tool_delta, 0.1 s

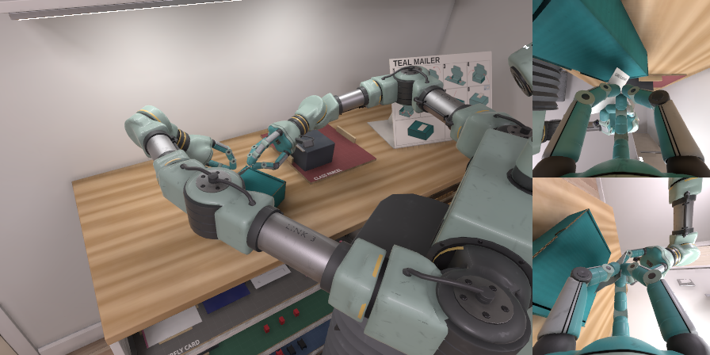R -19 505 709, -70 25 -66, -61 -69 38, 0, tips 0 -10 146, 4 2 146, -7 2 146. L -84 530 708, 65 68 34, -70 37 61, 4, tips 0 10 147, 9 -5 147, -9 -5 147. Base. Camera 650, 2 62 79, 100 -3 0

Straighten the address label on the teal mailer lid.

R500500500500500500500t500507496i488494492m512495493 L500499500500500500499t500500500i500500500m500500500 B500500500
